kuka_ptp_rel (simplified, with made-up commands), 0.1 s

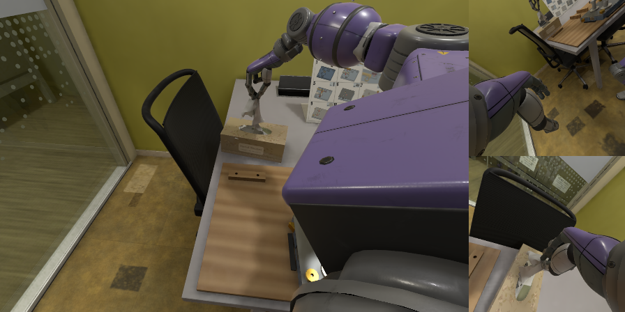R joints 85 96 -58 66 119 -60 -44, 417 -643 964, 0 0 -100, 99 14 0, 0, tips 16 44 122, 23 56 125, 5 53 123, -10 43 56. L joints 132 69 -119 114 114 -42 -46, 438 200 870, 0 0 -100, -26 97 0, 59, tips 15 -10 125, 24 -84 125, 7 -84 125, -10 -40 66. Torso joints 380. Base. Head -58 42. Camera 146 -71 1266, 39 -63 -67, -85 -53 0

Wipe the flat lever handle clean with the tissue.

R: GRIP(0.5)
L: GRIP(59.0)
